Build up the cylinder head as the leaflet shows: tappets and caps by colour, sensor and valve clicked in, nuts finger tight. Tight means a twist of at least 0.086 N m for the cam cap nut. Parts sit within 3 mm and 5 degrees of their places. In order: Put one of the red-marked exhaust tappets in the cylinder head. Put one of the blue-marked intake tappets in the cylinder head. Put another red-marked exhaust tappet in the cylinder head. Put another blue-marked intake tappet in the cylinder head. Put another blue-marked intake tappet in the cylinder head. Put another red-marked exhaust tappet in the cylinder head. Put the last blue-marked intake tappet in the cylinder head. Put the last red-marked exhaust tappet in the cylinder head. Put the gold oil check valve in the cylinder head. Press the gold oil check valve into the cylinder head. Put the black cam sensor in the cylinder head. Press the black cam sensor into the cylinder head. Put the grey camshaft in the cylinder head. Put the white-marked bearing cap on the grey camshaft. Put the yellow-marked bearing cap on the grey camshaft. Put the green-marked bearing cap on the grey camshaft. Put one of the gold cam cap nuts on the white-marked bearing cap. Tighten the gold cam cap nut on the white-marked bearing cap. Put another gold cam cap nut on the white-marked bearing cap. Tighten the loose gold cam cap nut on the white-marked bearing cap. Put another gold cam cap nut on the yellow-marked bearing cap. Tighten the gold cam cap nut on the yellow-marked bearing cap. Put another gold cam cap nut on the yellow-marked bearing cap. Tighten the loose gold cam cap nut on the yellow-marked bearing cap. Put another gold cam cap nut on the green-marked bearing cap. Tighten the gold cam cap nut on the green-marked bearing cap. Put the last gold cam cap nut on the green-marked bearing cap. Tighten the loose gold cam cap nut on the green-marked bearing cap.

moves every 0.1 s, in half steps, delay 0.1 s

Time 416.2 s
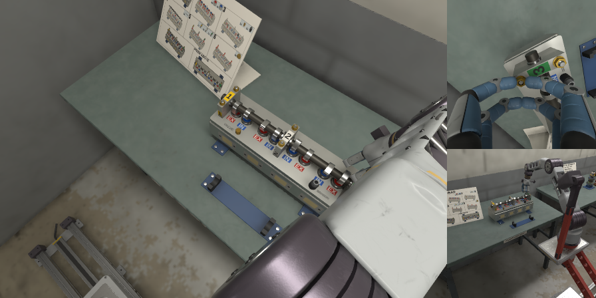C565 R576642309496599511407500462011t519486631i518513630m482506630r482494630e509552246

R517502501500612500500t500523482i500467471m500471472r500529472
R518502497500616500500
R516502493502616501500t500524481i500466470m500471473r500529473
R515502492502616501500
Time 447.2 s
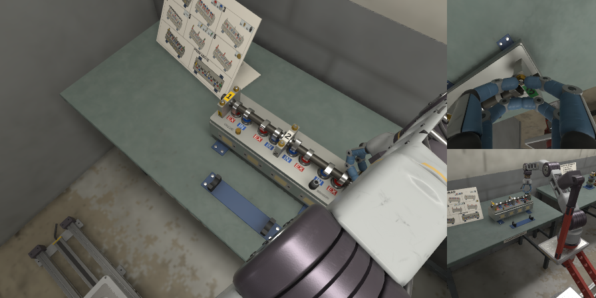C565 R573643304481598496523500403007t518488630i518512631m482505629r482495629e513560250

R502502517502622501500
R507502516502622501500t501518488i499472478m500477481r500523482
R508502515500608500500t500519486i499471477m500476480r500524481
R505502509500564500500
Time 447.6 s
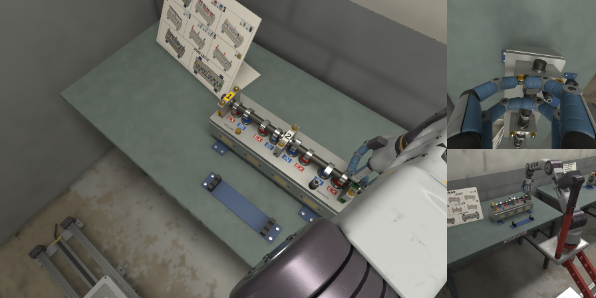C565 R574643308484598512440500420009t519487631i518512631m482505629r482495629e512555246

Rt499514491i500479486m500483488r500517488
Rt500503498i500494498m500495498r500505498
Rt500499500i500500501m500499500r500500501
Ri500501501m500501500r500499500
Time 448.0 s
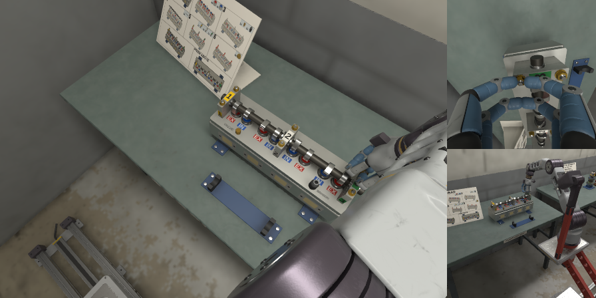C565 R574643308487598515427500432008t519487631i518512631m482506630r482495630e511553245

Rt500499500i500502500
Rt500498500m500500499r500500499
Rt500496499i500504499m500503499r500497499
Rt500492500i500508500m500510500r500490500
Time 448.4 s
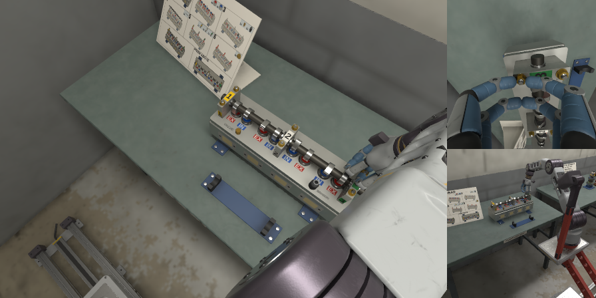C565 R574643309486598515427500432013t519485631i518514631m482507630r482493630e511554245

Rt500494500i500508500m500511501r500489501
Rt500498500i500504500m500509501r500491501
Rt499501500i500499500
Ri500498500
